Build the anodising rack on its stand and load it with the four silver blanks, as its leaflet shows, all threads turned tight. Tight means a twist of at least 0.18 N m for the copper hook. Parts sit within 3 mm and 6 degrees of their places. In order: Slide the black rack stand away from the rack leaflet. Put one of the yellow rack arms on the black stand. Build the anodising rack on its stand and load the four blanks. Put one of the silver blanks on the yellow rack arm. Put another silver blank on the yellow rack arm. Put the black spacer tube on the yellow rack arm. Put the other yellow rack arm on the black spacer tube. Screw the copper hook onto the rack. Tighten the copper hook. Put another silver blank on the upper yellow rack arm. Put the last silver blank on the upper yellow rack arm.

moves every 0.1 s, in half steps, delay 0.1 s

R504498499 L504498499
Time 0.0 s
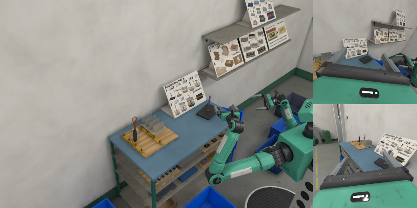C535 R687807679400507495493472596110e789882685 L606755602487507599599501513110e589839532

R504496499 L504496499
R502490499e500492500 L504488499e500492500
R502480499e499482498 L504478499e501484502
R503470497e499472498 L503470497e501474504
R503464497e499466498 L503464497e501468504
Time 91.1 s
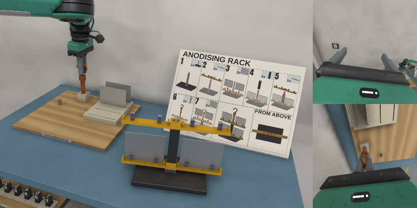C526 R433601501500600500473500404008e454519413 L203446455540508591592501460110e151530403

R505446491500502500500e504478493
R515450480500504500500
R528452465500506500500
R544446449500510500500
R554436435500514500500
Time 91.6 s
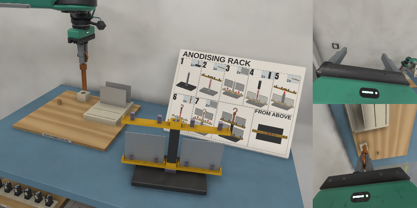C526 R435588498500600499471499404008e457513408 L203446455540507591592501460110e152530404

R559436428500518500500
R561438429500520500500
R561442427500520500500
R564444426500520500500
R565448422500520500500
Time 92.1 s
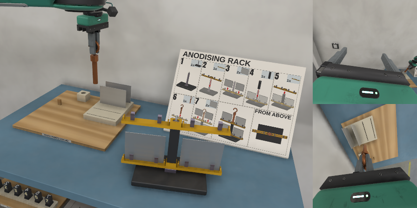C526 R452572480500600500455500411008e465509387 L203446455540508591592501460110e152530404

R565452422500522500500
R565456420500524500500
R565460420500524500500
R567462421500522500500e503510432
R568466419500522500500e500512435
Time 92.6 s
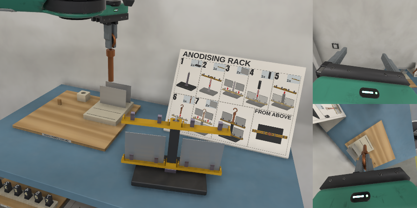C526 R470560460500600500438500422008e468508366 L203446455540508591592501460110e152530404

R569472417498524499500e497510436
R569474415499524497500e495508437
R569478417501522498500e494512441
R570480418500522500500e492514445 Le501502503
R571484416500522500500
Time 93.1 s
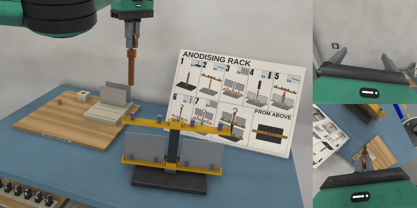C526 R488553438501600500423500436008e468511348 L203446455540508591592501460110e151530403

R569490415500520500500
R570496413500518500500
R569496415500518500500
R565500420501516498500
R562502425499514497500e491510474
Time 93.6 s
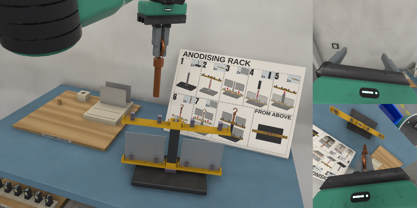C526 R508552416500600500413500451008e465514335 L203445455540508591592501460110e151530403

R548502442498510499500
R531500462500506500500
R514498481
R503496490501508498500
R499496496500546500500
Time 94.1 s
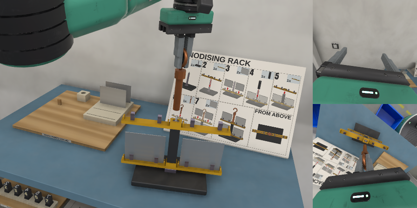C526 R519553404500600500409500458008e464515331 L203445455540508591592501460110e151530404

R497496497500588500500
R497496497500608500500e499506502
R497496497500610500500
R498494499502606501500
R498494499502598501500
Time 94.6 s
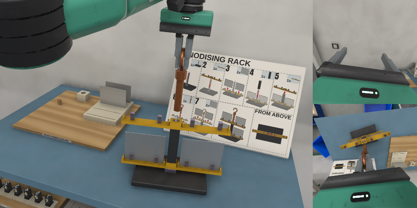C526 R520553403501600499402501520008e464515331 L203445455540508591592501460110e152530404

R499494497500576500500
R497496497500550500500
R496496499501524498500
R498494499501508498500
R499494497e499510502
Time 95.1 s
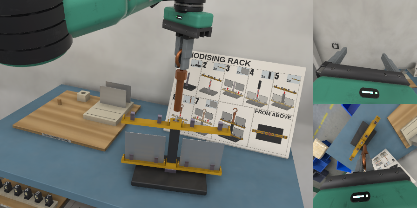C526 R520554403500600499437501578008e464515331 L203446455540508591592501460110e152530404

Re499510502
hold
hold
hold
hold
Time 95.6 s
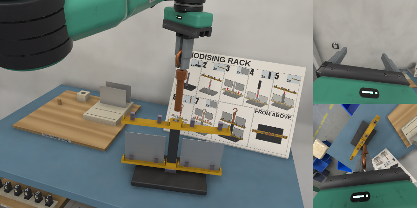C526 R520553403501600499438501578008e464516331 L203445455540508591592501460110e152530404

R494494498
hold
R494494498
hold
hold
hold
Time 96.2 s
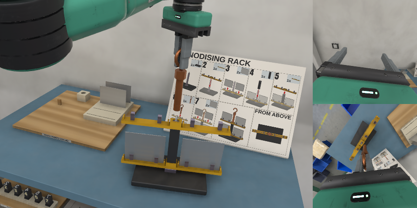C526 R519553403501600499438501578008e464516331 L203445455540508591592501460110e152530404

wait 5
R499496489
R498496480
R497498476499500502500
R497498478
R499498483
R499496489
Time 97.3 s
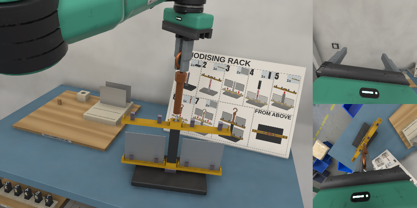C526 R519554399500600499438501578008e463517328 L203445454540508591592501460110e152530404

R497498495
R497500497
R497502497
R499502497
R498504499
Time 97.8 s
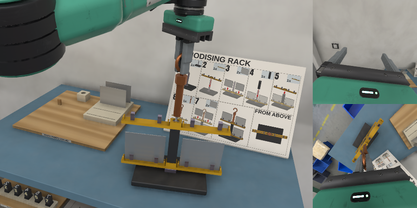C526 R519554398500600499438501578008e462517327 L203446455540508591592501460110e152530404

R498504499
hold
hold
hold
R497500497
R497504497
